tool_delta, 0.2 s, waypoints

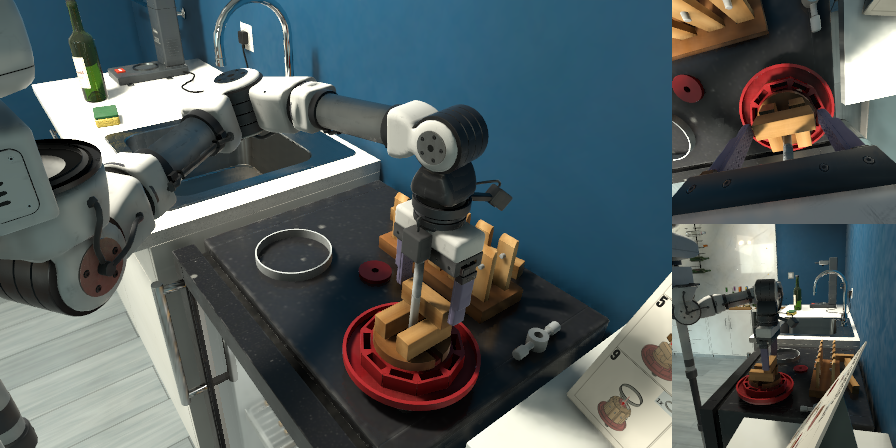R 124 444 520, -1 100 0, 57 0 -82, 90. Base. Camera 568, 0 54 84, 100 0 0

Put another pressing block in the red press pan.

R501499494 B500500500
